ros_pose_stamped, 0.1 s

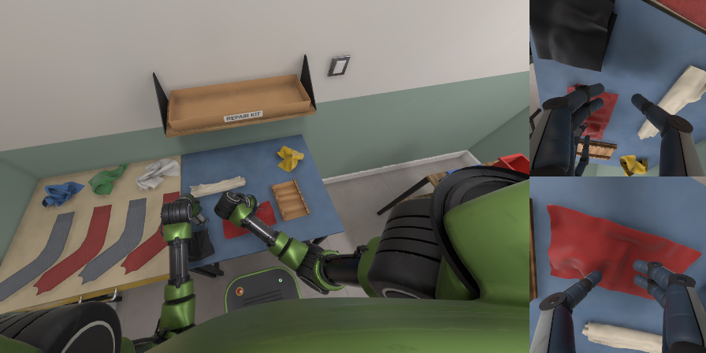R 412 -17 838, 0 0 -100, -44 90 0, 43, tips 0 -31 145, 12 29 147, -12 30 146. L 448 179 885, 4 -16 -99, 97 25 0, 38, tips 0 28 146, 12 -27 147, -12 -27 147. Base. Camera 99 -15 1669, 51 -12 -85, -23 -97 0
right_pose: {position: {x: 0.4124, y: -0.0169, z: 0.8377}, orientation: {x: -0.226, y: 0.974, z: 0.001, w: 0.002}}
right_gripper: {position: 0.0432}
right_thumb: {thumb_x: 0.0000, thumb_y: -0.0306, thumb_z: 0.1451}
right_index: {index_x: 0.0115, index_y: 0.0294, index_z: 0.1467}
right_middle: {middle_x: -0.0115, middle_y: 0.0300, middle_z: 0.1464}
left_pose: {position: {x: 0.4483, y: 0.1790, z: 0.8847}, orientation: {x: 0.611, y: 0.787, z: -0.051, w: 0.068}}
left_gripper: {position: 0.0379}
left_thumb: {thumb_x: 0.0000, thumb_y: 0.0281, thumb_z: 0.1458}
left_index: {index_x: 0.0115, index_y: -0.0268, index_z: 0.1468}
left_middle: {middle_x: -0.0115, middle_y: -0.0269, middle_z: 0.1468}
base: {forward: 0.0000, left: 0.0000, turn_left: 0.000}

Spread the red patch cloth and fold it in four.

right_pose: {position: {x: 0.4118, y: -0.0140, z: 0.8291}, orientation: {x: -0.132, y: 0.991, z: 0.002, w: -0.002}}
right_gripper: {position: 0.0434}
right_thumb: {thumb_x: 0.0000, thumb_y: -0.0309, thumb_z: 0.1452}
right_index: {index_x: 0.0115, index_y: 0.0298, index_z: 0.1468}
right_middle: {middle_x: -0.0115, middle_y: 0.0294, middle_z: 0.1466}
left_pose: {position: {x: 0.4565, y: 0.2001, z: 0.8901}, orientation: {x: 0.589, y: 0.801, z: -0.062, w: 0.084}}
left_gripper: {position: 0.0382}
left_thumb: {thumb_x: 0.0000, thumb_y: 0.0284, thumb_z: 0.1459}
left_index: {index_x: 0.0115, index_y: -0.0272, index_z: 0.1469}
left_middle: {middle_x: -0.0115, middle_y: -0.0275, middle_z: 0.1467}
